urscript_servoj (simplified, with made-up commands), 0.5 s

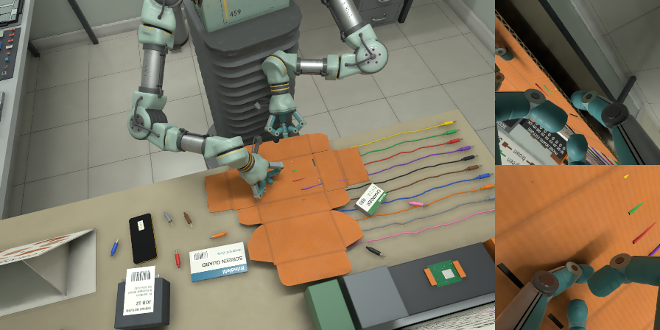R joints 41 34 -52 97 93 -92 52, 496 -114 9, 9 42 -90, 92 31 24, 17, tips 0 11 139, 17 9 108, -17 9 108. L joints 58 16 -110 129 49 -125 144, 385 0 30, 67 -16 -72, -69 21 -69, 10, tips 0 1 147, 17 -9 108, -16 -10 108. Torso joints 399. Base. Camera 926 -298 944, -47 13 -87, 38 92 -7
right: servoj([0.7219, 0.5860, -0.9004, 1.6955, 1.6167, -1.6104, 0.9100])
right: rq_move(224)
right: set_thumb([0.000, 0.011, 0.139])
right: set_index([0.017, 0.009, 0.108])
right: set_middle([-0.017, 0.009, 0.108])
left: servoj([1.0141, 0.2809, -1.9284, 2.2588, 0.8599, -2.1858, 2.5094])
left: rq_move(238)
left: set_thumb([0.000, 0.001, 0.147])
left: set_index([0.017, -0.009, 0.108])
left: set_middle([-0.016, -0.010, 0.108])
set_torso([0.399])
set_base([0.000, 0.000, 0.0000])

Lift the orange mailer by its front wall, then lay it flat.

right: servoj([0.7158, 0.5844, -0.9046, 1.6802, 1.6147, -1.6127, 0.9014])
right: rq_move(218)
right: set_thumb([0.000, -0.018, 0.154])
right: set_index([0.017, 0.010, 0.109])
right: set_middle([-0.017, 0.010, 0.108])
left: servoj([1.0211, 0.2361, -1.6947, 2.3141, 1.3969, -2.4161, 2.6970])
left: rq_move(236)
left: set_thumb([0.000, -0.001, 0.146])
left: set_index([0.016, -0.010, 0.108])
left: set_middle([-0.016, -0.010, 0.109])
set_base([0.000, 0.000, -0.0003])
